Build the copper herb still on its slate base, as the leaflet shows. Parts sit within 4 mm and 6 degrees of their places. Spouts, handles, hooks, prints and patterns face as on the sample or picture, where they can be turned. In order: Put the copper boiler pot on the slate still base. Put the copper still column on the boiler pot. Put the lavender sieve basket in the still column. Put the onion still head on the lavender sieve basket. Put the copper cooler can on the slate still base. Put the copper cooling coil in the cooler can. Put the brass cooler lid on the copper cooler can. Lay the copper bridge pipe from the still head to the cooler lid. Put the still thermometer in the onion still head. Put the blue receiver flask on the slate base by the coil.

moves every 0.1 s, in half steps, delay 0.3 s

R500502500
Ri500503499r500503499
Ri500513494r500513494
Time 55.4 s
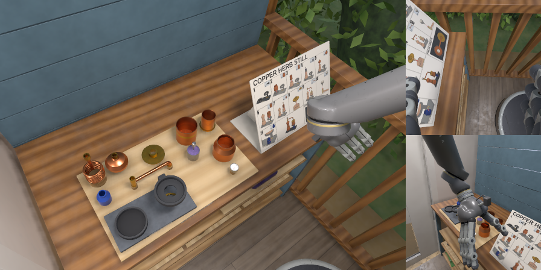C555 R611666379552573544559506420152t500408676i530590678m500590678r470590678e626537316

Ri500520490r500520490
Ri500527483r500527483
Ri500521485r500521485
Ri500513490r500513490
Ri500507494r500507494
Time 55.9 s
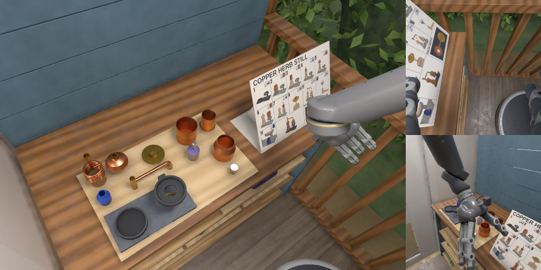C555 R611666379552573544559506420152t500407676i530611668m500590678r470611668e626537316

hold
hold
B505500505
B516500517
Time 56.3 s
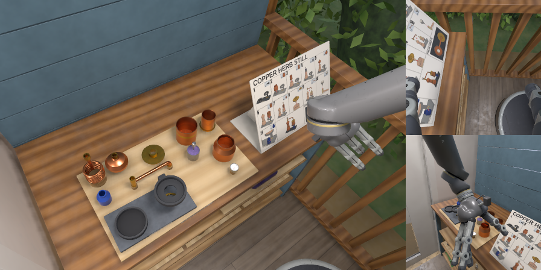C555 R611666379552573544559506420152t500407676i530624657m500590678r470624657e626537316

B531501533
R491504503 B544502548
B553503556
B556503559
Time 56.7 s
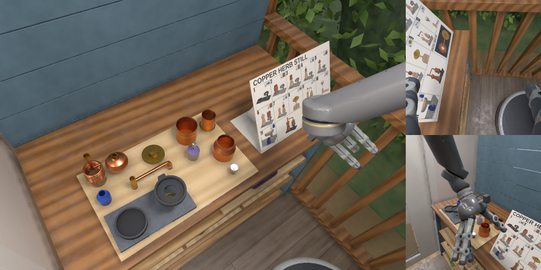C555 R601666380549573547563507423152t500407676i530625657m500590678r470625657e618537318

B554503557
B548502551
B538502539
B523501525
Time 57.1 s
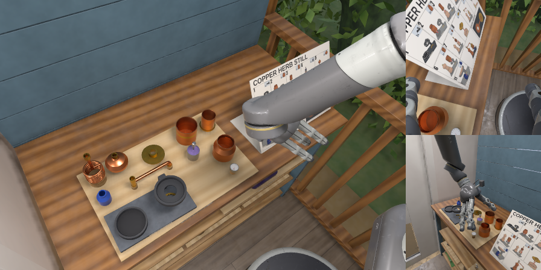C555 R560666382541573555576506435152t500407676i530625657m500590678r470625657e589537323

hold
R509500500
hold
hold
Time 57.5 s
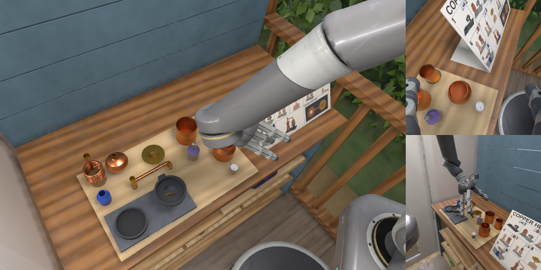C555 R541666380537573558581506441152t500407676i530625657m500590678r470625657e575537324

hold
hold
hold
hold
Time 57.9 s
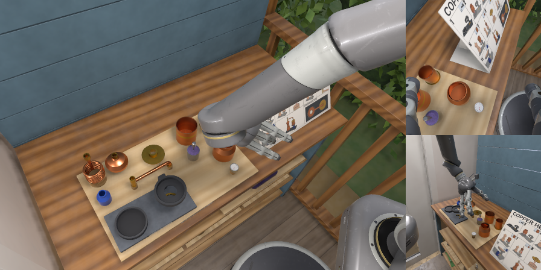C555 R542666380536573558581506441152t500407676i530625657m500590678r470625657e576537324

hold
hold
R504502498500502500500
R508504498500506500500
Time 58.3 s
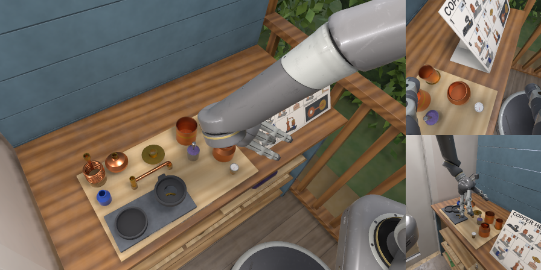C555 R542666380536573558581506441152t500407676i530625657m500590678r470625657e576537324

R514506497499510503500
R522508496499514503500e502496495
R531508491499520503500e500496491
R536510487498524505500e503496492
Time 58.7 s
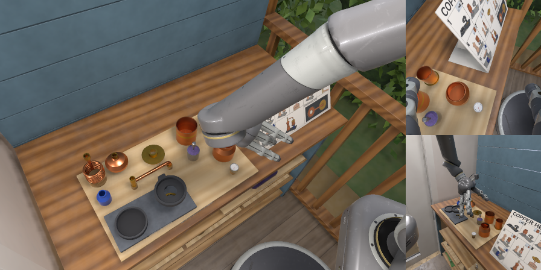C555 R544666379538574556578507438152t500407676i530625657m500590678r470625657e576537324

R539512485498528505500e504496494
R545510482498534505500e501496493
R549510478499538507500e503494492
R549512473500542509500e504494491
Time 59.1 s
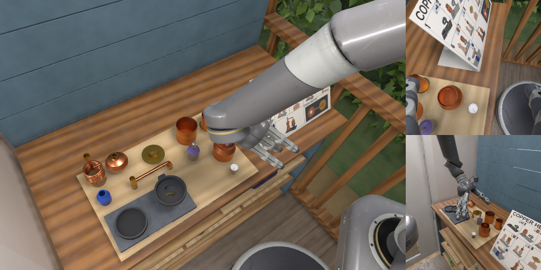C555 R552668376545575548566509425152t500407676i530625657m500590678r470625657e576537323

R550512471500546509500e503496492
R550512466502552508500e504496491
R548510463502556508500e504496489
R545510460503558510500e505494488
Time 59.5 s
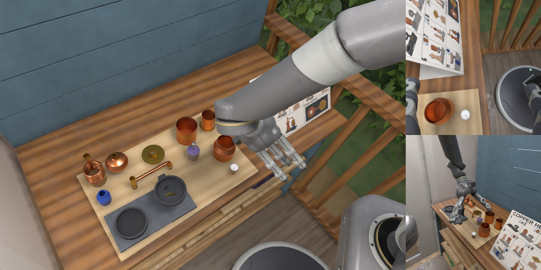C555 R563670370553579533538512408152t500407676i530625657m500590678r470625657e576535321

R539508456504562512500e506492490
R533508454505564511500e506492490
R527508455505566511500e507494487
R518508455505570511500e507494487
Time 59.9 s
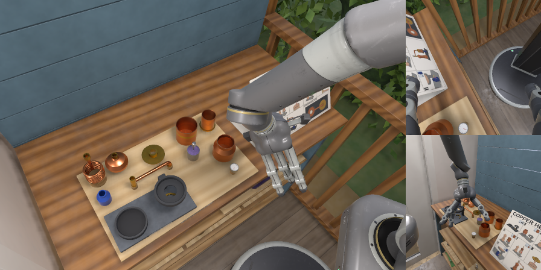C555 R573672361556582510494516402152t500407676i530625657m500590678r470625657e577534318

R510506457505572511500e510494488
R503504461507574510500e510492488
R495502467507576510500e512492488
R486502471505576511500e512492488
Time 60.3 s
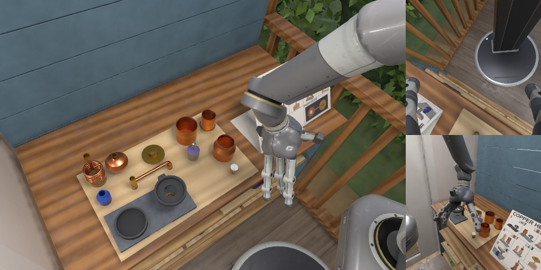C555 R577673350548587486443519420152t500407676i530625657m500590678r470625657e579533316

R480500478506576513500e513492487
R475498486505576511500e514490488
R470496495504576512500e513492489
R468494503504574512500e514492488
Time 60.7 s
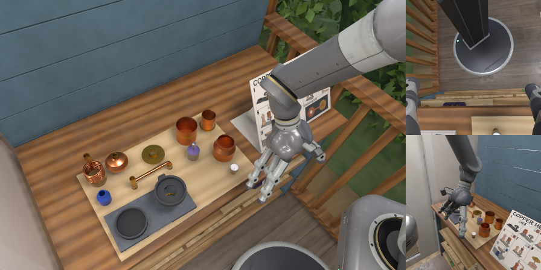C555 R574673344527591469407516466152t500407676i530625657m500590678r470625657e581531313

R467490510504572512500e516492488
R466488517502572513500e516492488
R468486525500570513500e514492488
R470484530500568513500e515492490
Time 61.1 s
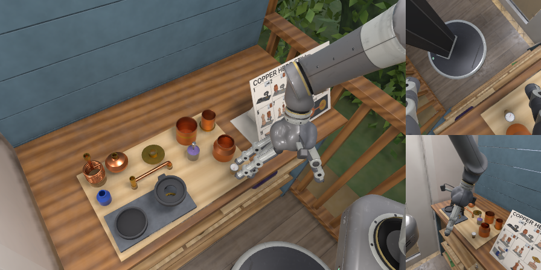C555 R566672344500593464403508523152t500407676i530625657m500590678r470625657e584529310

R472482534500564513500e515492490
R478482538497560513500e515494490
R482482540497558513500e515496490
R485480541497554513500e515494490
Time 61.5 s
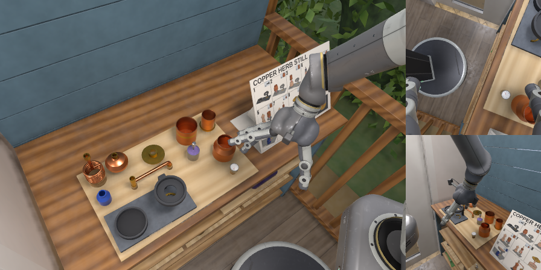C555 R559668350474592472427500568152t500407676i530625657m500590678r470625657e587528308

R488480539497548513500e513494491
R492482538497544513500e513496494
R496482538497540513500e513496494
R499484534498536510500e511496495
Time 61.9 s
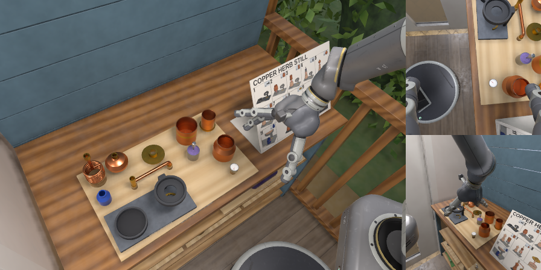C555 R555663360456588484461497592152t500407676i530625657m500590678r470625657e589527306

R499486530498530510500e510496493
R499488525497524508500e509498496
R501492520499520507500e509498496
R503494514500514504500
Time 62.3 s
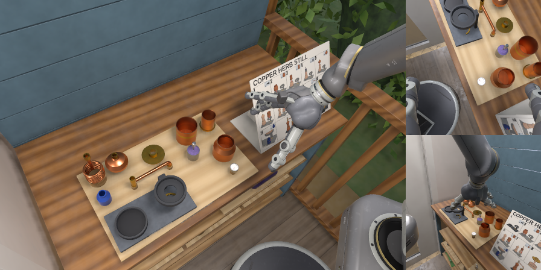C555 R554659367446584496488497599152t500407676i530625657m500590678r470625657e591526305

R502498508499508503500
R500500504
hold
hold
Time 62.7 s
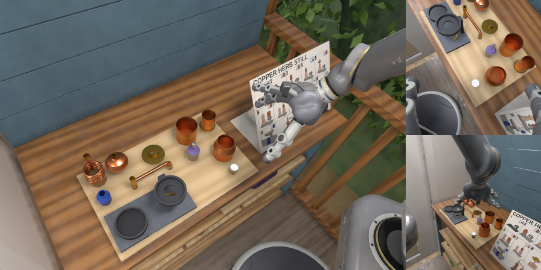C555 R554657371443582501500498600152t500407676i530625657m500590678r470625657e592526305

hold
hold
hold
R500504500
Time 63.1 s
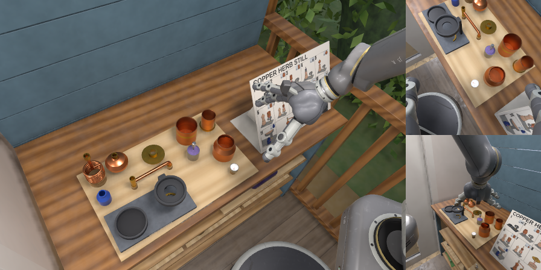C555 R554657371443582501500498600152t500407676i530625657m500590678r470625657e592526305

hold
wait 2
R488514499500502500500t500508500m500492500
R475524499t500512500m500488500
R462534501t500511500m500489500
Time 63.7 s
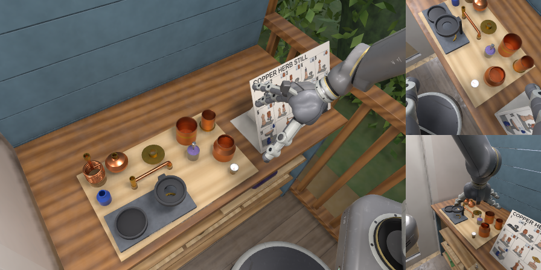C555 R554657371443582501500498600152t500407676i530625657m500590678r470625657e592526305

R458538501t500509499m500490499
R464538504t500507499m500489499
R472534507t500507500m500489500
R479530511t500507500m500488500
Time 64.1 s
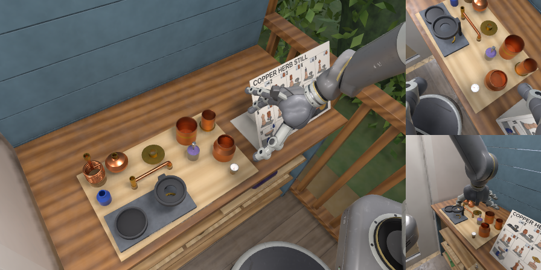C555 R547663371443582501500499600132t500421676i530625657m500576678r470625657e582530309

R482526513t500507500m500487500
R486526516t500508500m500488500
R489526519t500508499m500495500
R490524521t500509499m500495500
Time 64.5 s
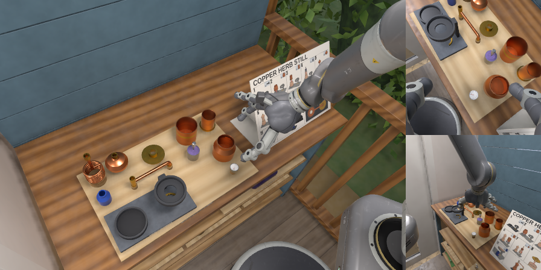C555 R542670373443582501500499600108t500429676i530625657m500560678r470625657e573534313

R491524522t500509500m500495500
R491526522t500509500m500496500
R494526523t500501500m500499500
R495524525t500503500i500498502m500491499r500498502
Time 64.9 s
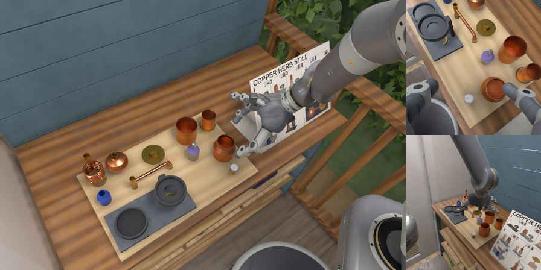C555 R539674377443582501500499600093t500437676i530625657m500554678r470625657e569538317

R495524527t500501500i500500501m500499500r500500501
R496528529t500504500e475528526
R495530527t500505500e475530526
R494532528t500501500m500499500
